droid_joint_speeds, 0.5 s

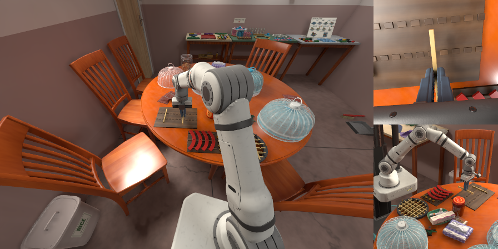R joints -36 35 84 -2 62 25, 551 345 69, 1 -4 -100, 21 -98 4, 5. Torso joints 325. Camera 1 171 597, 66 18 -73, 26 -96 0

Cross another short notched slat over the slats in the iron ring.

[0.23, -0.37, 0.63, -0.14, -0.24, -0.13, 1.00, 0.000]
